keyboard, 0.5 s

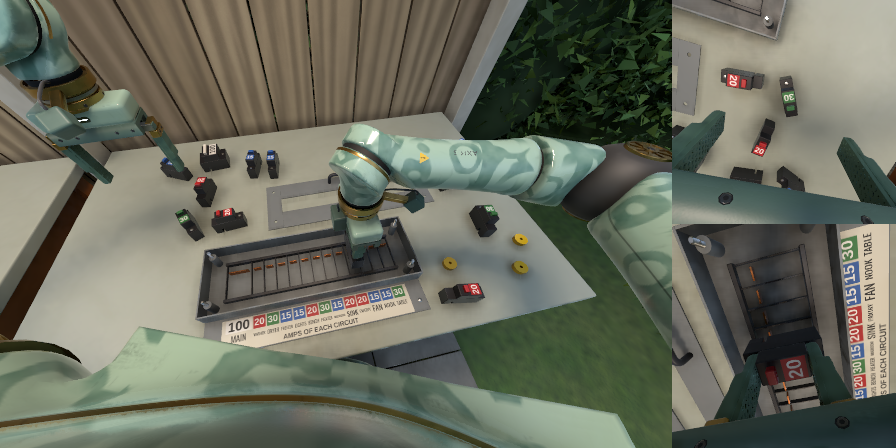R 38 400 223, 0 100 1, 20 1 -98, 43. L -349 280 305, 0 100 -1, -96 -1 -26, 110. Base. Head 9 56. Camera 492, 0 83 55, 100 0 0

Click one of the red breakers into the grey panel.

R> f35 x12
